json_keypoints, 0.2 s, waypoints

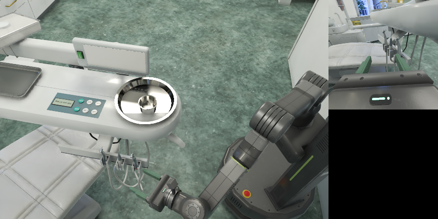R -68 795 806, 76 61 -21, 63 -78 0, 70. Camera -451 855 1663, 60 -22 -77, -32 -95 2
{"arm": {"points": [-159.4, 721.3, 832.0, -96.5, 829.9, 806.2, -40.0, 760.1, 806.5]}}

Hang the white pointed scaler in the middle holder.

{"done": true}
